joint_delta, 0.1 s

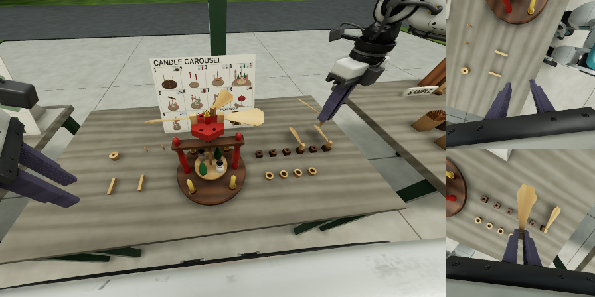R joints 117 58 -111 90 -76 93 9, 482 -364 197, -1 0 -100, 35 -94 0, 11. L joints 122 77 -101 134 -70 100 -2, 300 300 207, 0 0 -100, -86 -50 0, 45. Torso joints 297. Base. Head -6 52. Camera 145 -8 500, 62 -6 -78, -10 -100 0

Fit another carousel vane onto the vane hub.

R523461541522533541421489 L500501500500500500500500 B500500500
